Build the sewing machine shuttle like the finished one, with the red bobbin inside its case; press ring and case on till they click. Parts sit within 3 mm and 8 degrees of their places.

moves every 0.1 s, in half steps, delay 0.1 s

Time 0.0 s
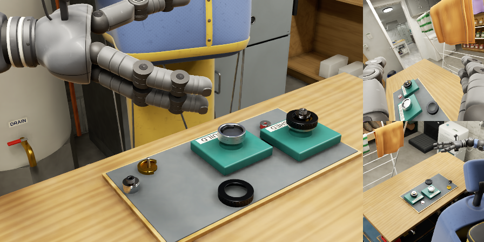C530 R501552390599507513510538408152t500408677i515590678m485590678e342516464

R502496503
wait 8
R501500504t500501500i500499500m500499500
R495516514508500504500t500505500i500495500m500495500
R490532523517502509500t500509500i500491500m500491500
R488540530535504516500t500503501i500499500m500499500e477514523
R489540531550508522500t500504501i500498501m500498501e477516523
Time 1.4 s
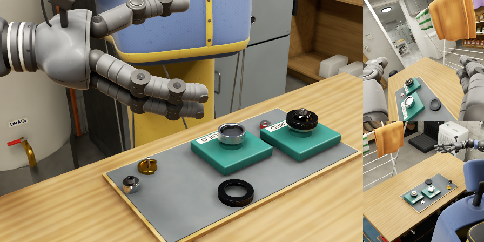C530 R500556392599509513508544411148t500414677i515584679m485584679e341516466

R491536527560512529500t500504499i500496499m500496499e483508518
R491532525568514533500t500509499i500489500m500489500e488490517
R493526523568518533500t500509499i500490499m500490499
R496524521567520534500t500500501i500501500m500501500
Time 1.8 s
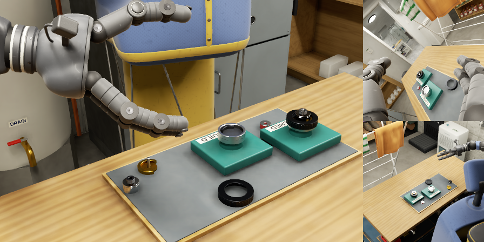C530 R497565397597523512490577437136t500420677i515578679m485578679e337517470

R495522519567524534500t500501501i500499501m500499501
R495522519566526533500t500502500i500493500m500493500
R495522519563530532500t500510499i500490500m500490500e507474500
R496522518563534532500t500510499i500491499m500491499e510470497
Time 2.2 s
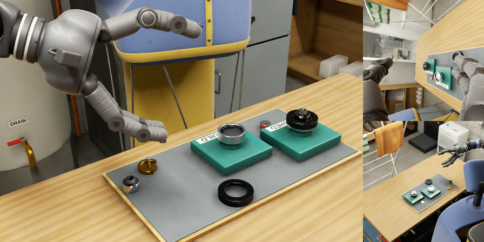C530 R495571401591540512462591483127t500424678i515574679m485574679e336514471

R496520518561538534500t500508499i500497499m500497499
R495522519558540533500t500505500i500493500m500493500
R495522519557542532500t500505500i500495500m500495500
R495522519557544532500t500507500i500495500m500495500e520472487
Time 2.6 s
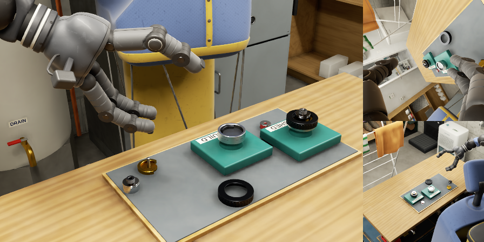C530 R493576404582557510444575534107t500435677i515565678m485565678e339508471

R497522520554548531500t500508500i500495500m500495500
R497522520550550532500t500507500i500495500m500495500
R497524520550552532500t500506500i500495500m500495500
R496522518547554532500t500506500i500495500m500495500
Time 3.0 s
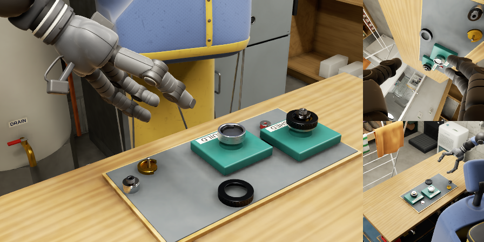C530 R492582408570570509450540577093t500443677i515558678m485558678e342503468

R496522518543558530500t500506500i500495500m500495500e528474481
R496520518540560530500t500503500i500491500m500491500e533470480
R497520520539562531500t500504499i500495500m500495500e533472477
R497522520536564530500t500504497i500494499m500494499e542474473
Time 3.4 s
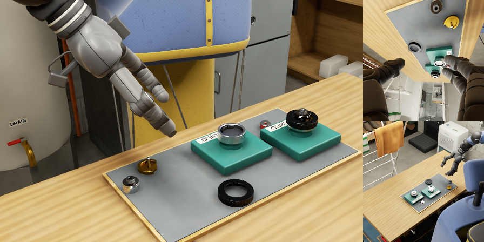C530 R490588411557582507483504598080t500449677i515551678m485551678e348498464

R498522517533564530500t500505496i500495496m500495496e539476472
R498522517532566528500t500506492i500495495m500495495e544476471
R498522517526568528500t500505493i500495493m500495493e546476472
R496522518524570527500t500505492i500495492m500495492e549476472
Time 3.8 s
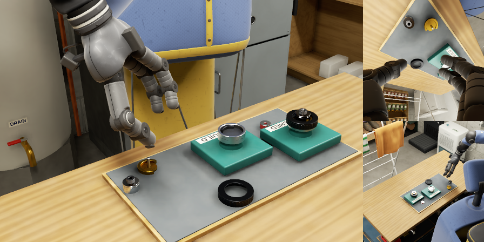C530 R488593414541591505531481593066t500456672i515544675m485544675e357492459

R496520518522572529500t500503494i500496492m500496492
R499520518519572528500t500504493i500493490m500493490
R499522518514572527500t500507494i500496493m500496493
R497526520511572527500t500508496i500493496m500493496e558482468
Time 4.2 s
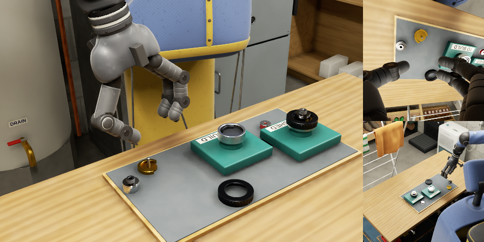C530 R487598417524597503577480561052t500462663i515537664m485536664e368487453

R494528522507572525500t500506498i500496499m500496499e561482471
R494530522504568525500t500505500i500495500m500495500
R493534523502554519500t500494504i500499499m500499499
R493532523500536513500t500495502i500497499m500497499
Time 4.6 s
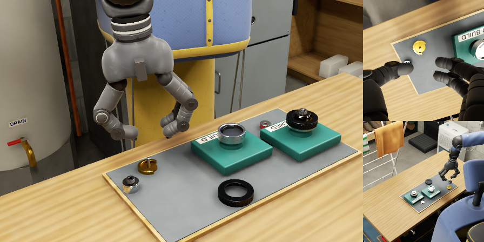C530 R485605421506600500599494514038t500470658i515530660m485530660e380484447

R493520518500518507500t500502499i500498500m500498500
R499506508500506503500
hold
Ri500499500m500499500
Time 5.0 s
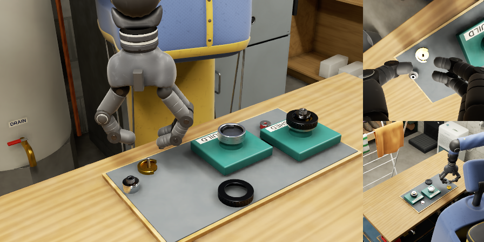C530 R483609424500600500600500496036t500469659i515528660m485528660e384485444

R501496502t500501500
hold
R502496503
R502494503
hold
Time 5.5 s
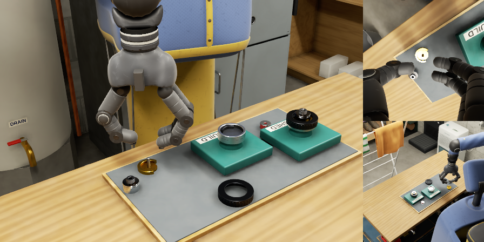C530 R483609424500600500600500497033t500471659i515527660m485527660e384485444

hold
hold
R501508502
R500518503t500502499i500498500m500498500
R498526501t500505500i500495500m500495500e500516493
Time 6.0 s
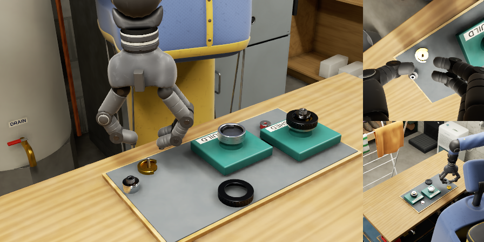C530 R483610424500600500600500497033t500471659i515527660m485527660e384486444

R498528501e500516493
R500530500i500495500m500495500e498520491
R501532502t500503500i500495500m500495500e500524490
R501528502
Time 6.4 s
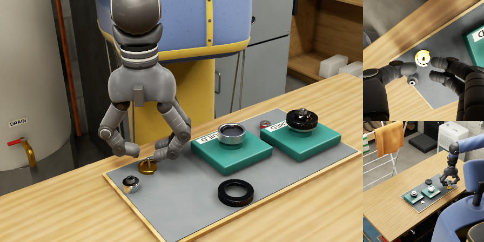C530 R483617424500600500600500497023t500476659i515522660m485522660e385488443

R501522502t500503500
R501512502t500500499
Rt500502498i500498499m500498499
Rt500500499i500499500m500499500
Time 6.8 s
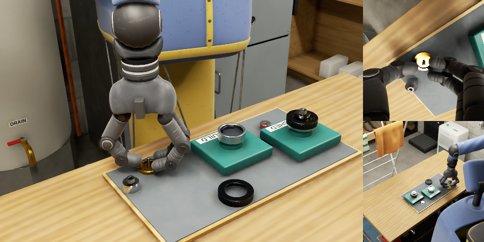C530 R483621424500600500600500497018t500478658i515519660m485519660e385492441

Rt500502500i500498500m500498500
Rt500500501i500500501m500500501
Rt500503501i500497500m500497500
Rt500505501i500495500m500495500
hold
Rt500504500i500495500m500495500
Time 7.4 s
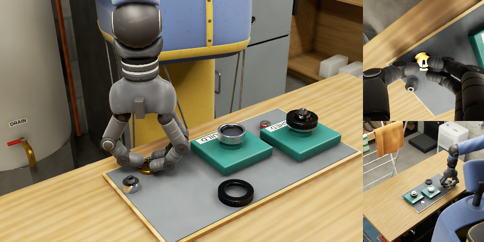C530 R483621424500600500600500497009t500483659i515514660m485514660e385492441

Rt500504500i500495500m500495500
Rt500504500i500495500m500495500
Rt500504500i500496500m500496500
Rt500504500i500499500
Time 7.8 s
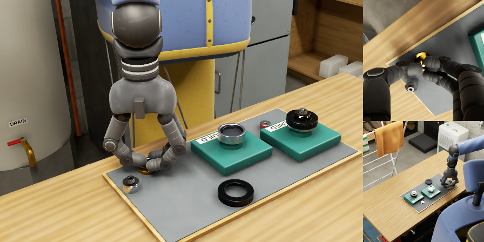C530 R483621424500600500600500497000t500488659i515509660m485508660e385492441

Rt500501499i500499499m500500499
Rt500502498i500497498m500499499
Rt500503497i500495497m500498498
hold
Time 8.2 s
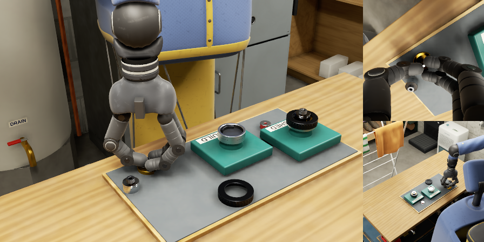C530 R483621424500600500600500497000t500489658i515509660m485507659e385492441

R502496503t500504498m500497499
R509482505500494500500t500502499i500497499m500499500
R516468508500486500500t500501500i500498499m500501501
R530460512500464500500e521472501
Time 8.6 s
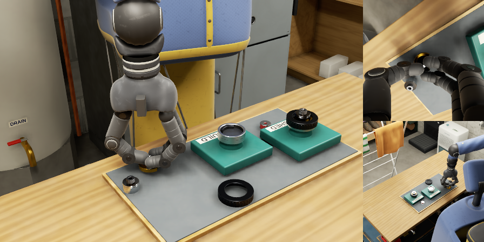C530 R484618424500600500600500502000t500489658i515508660m485505658e386490441

R539462515501444502500e533468497
R548466516501428502500t500501499e544470494
R551470517504418502500i500497499e547472492
R552472515506416501500t500502499m500499500e552472493
